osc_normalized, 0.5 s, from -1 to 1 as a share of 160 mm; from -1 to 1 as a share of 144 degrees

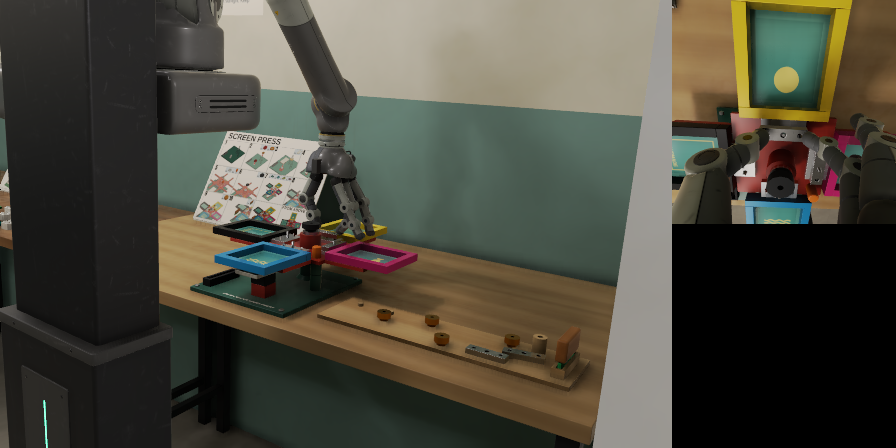R 601 111 926, -1 0 -100, 5 -100 0, 44, tips 0 -32 176, 30 95 176, 0 35 178, -30 104 173. Base. Camera -595 -775 1267, 79 57 -22, 59 -80 5

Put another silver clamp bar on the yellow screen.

[0.002, -0.001, -0.029, 0.000, 0.000, 0.000, 0.62, 0.000, 0.000, 0.000, 0.000, 0.000, 0.000, 0.000, 0.000, 0.000, 0.000, 0.000, 0.000, 0.000, 0.000, 0.000]
